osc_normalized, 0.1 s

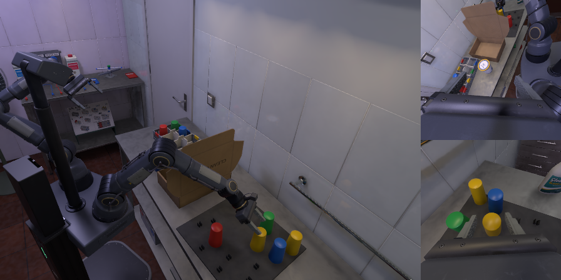R 375 -767 1049, 18 -72 -67, -97 -24 0, 64. L 256 173 1370, 32 -68 -66, -92 -5 -40, 110. Base. Camera -364 -991 1982, 68 47 -57, 60 -80 6

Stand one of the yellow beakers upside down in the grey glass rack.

[-0.001, -0.001, -0.004, 0.000, 0.000, 0.000, -0.16, -0.001, 0.002, 0.000, 0.000, 0.000, 0.000, -1.00, 0.000, 0.000, 0.000]
